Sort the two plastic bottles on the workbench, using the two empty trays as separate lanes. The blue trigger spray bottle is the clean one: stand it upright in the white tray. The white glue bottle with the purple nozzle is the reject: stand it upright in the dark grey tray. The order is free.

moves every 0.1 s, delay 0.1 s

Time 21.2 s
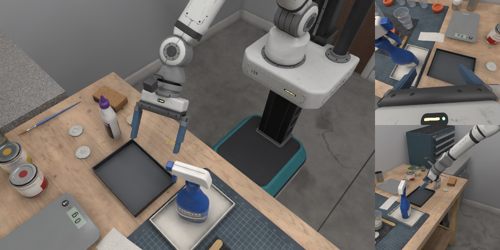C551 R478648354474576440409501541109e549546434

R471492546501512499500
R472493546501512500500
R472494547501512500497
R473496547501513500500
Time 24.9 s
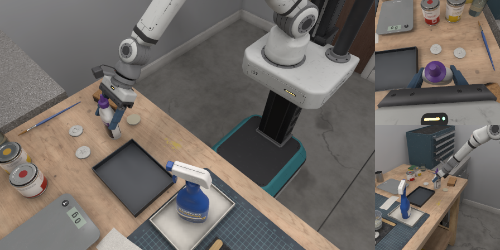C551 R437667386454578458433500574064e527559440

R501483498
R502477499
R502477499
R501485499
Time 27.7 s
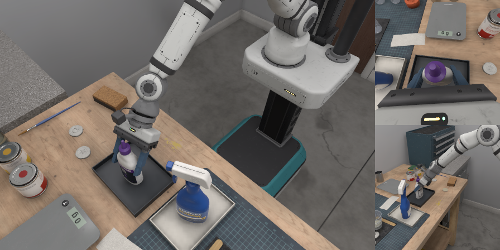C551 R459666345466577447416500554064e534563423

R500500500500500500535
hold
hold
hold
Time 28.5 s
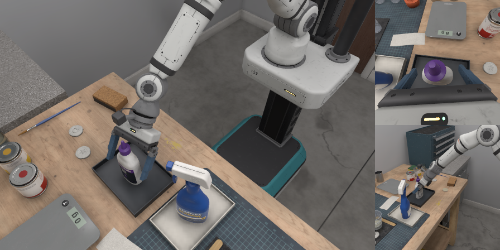C551 R459667345466577447416500554106e535563423

R516462525
R520457529
R522456530
R524456530500500500504
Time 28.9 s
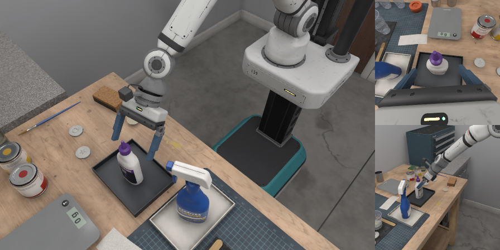C551 R465653354465577447416500554106e543551432

R524459528
R524464525
R520471520
R515479514
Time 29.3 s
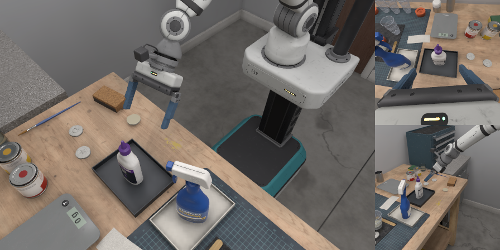C551 R475636366465577446416500554110e557540444

R508489508
R503496503
hold
hold
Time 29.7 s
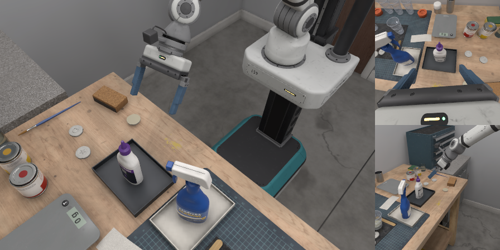C551 R479630370465577447416500554110e562536449

hold
hold
hold
hold
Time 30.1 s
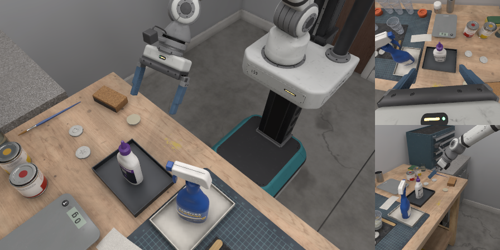C551 R479630370465577447416500554110e562536449

hold
hold
hold
hold
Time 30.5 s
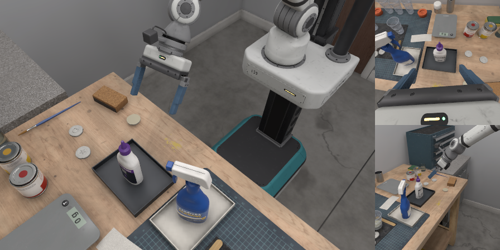C551 R479630370465577447416500554110e562536449

done
